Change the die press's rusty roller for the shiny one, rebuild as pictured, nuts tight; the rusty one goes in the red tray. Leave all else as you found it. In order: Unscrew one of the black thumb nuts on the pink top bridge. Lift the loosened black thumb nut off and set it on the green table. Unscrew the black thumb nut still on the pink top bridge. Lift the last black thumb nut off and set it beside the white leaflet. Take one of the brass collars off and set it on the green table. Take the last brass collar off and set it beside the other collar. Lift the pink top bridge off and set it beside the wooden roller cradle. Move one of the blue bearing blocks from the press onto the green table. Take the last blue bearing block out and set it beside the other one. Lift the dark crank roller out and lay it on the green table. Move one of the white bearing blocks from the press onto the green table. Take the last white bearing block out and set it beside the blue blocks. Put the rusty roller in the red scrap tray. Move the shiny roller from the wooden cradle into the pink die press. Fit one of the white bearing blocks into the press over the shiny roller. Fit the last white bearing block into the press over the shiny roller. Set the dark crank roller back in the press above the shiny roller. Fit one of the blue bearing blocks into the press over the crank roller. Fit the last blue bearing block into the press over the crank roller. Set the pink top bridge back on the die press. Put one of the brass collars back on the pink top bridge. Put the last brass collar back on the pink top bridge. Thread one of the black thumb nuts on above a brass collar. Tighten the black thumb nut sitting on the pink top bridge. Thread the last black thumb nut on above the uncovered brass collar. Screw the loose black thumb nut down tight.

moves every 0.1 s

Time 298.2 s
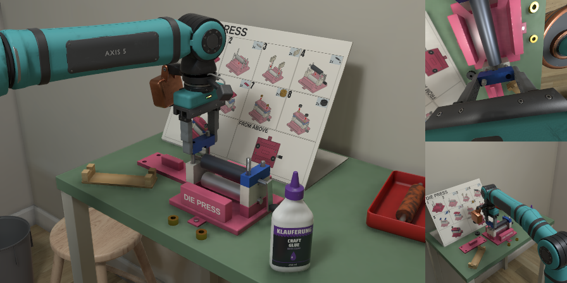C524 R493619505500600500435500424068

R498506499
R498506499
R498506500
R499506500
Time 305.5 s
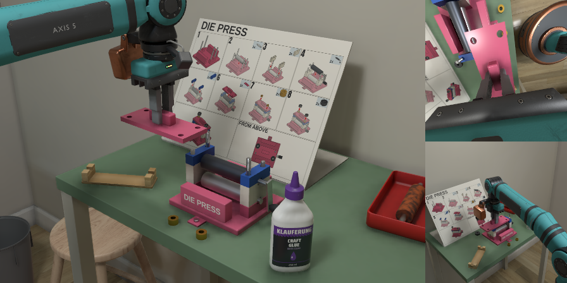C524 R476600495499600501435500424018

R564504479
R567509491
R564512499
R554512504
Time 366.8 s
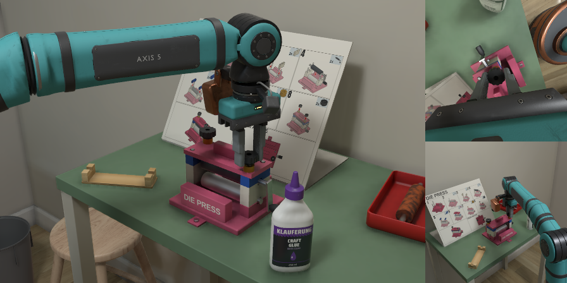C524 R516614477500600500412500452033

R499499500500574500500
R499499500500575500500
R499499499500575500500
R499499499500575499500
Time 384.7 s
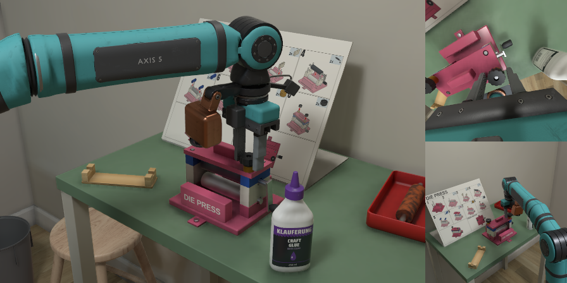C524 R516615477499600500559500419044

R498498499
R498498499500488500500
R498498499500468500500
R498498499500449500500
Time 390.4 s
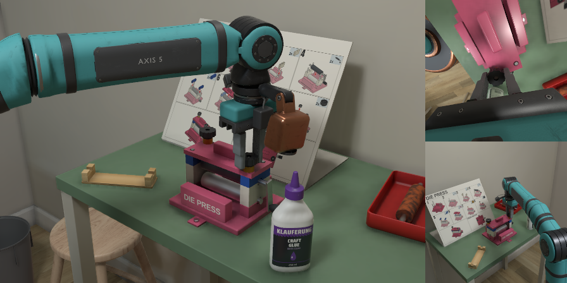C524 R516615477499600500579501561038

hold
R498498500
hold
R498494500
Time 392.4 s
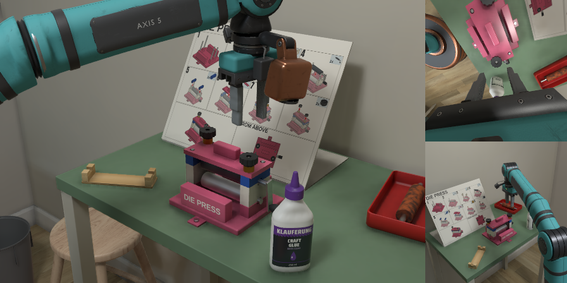C524 R516593477500600499580501560047

hold
hold
hold
hold
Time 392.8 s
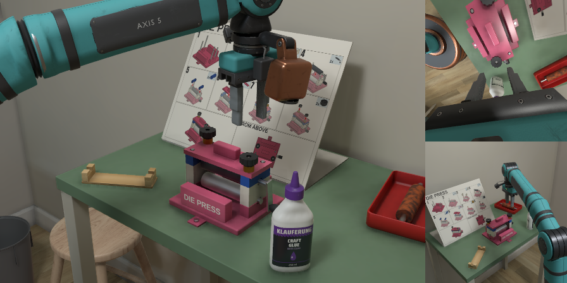C524 R516593477500600499580501560047

done
